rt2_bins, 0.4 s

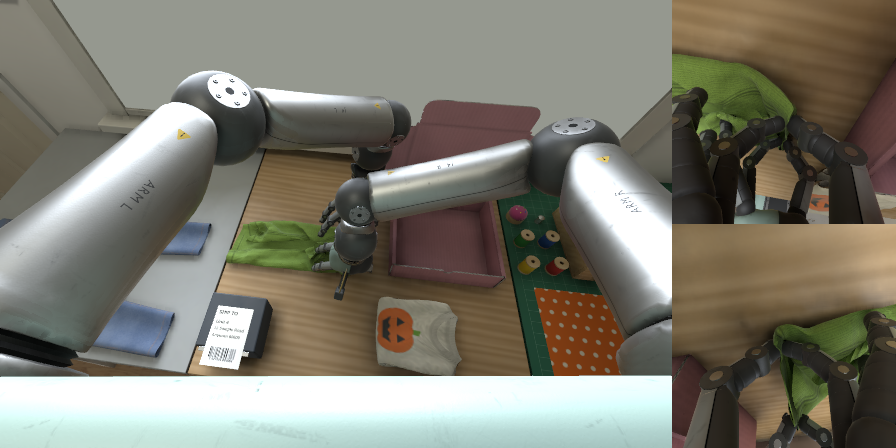R 439 -33 18, 22 1 -98, 23 97 6, 0, tips 0 -11 143, 23 81 144, 0 5 143, -23 83 143. L 520 -44 61, -16 11 -98, -8 -99 -10, 0, tips 0 12 144, 23 -78 145, 0 -6 144, -23 -77 145. Base. Head 0 57. Camera 125 -1 704, 54 0 -84, 0 -100 0

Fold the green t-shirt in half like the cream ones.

0 128 128 131 128 128 128 255 128 129 127 128 128 128 128 128 128 128 124 129 128 128 128 128 128 128 255 128 128 128 128 128 128 128 128 128 128 128 128 128 128 128 128 128
